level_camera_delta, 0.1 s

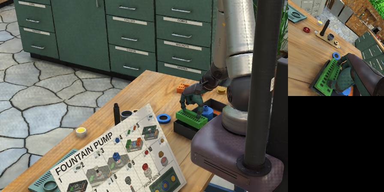R 142 910 1433, 2 100 0, -77 1 64, 35, tips 21 13 124, 14 81 125, 6 45 63, -9 35 65, -19 36 59. Base. Camera 1017, -2 50 86, 100 4 0

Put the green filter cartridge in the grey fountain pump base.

R500507501501497500485t501539489i506462489m500500500r500499500l501500500 B500500500
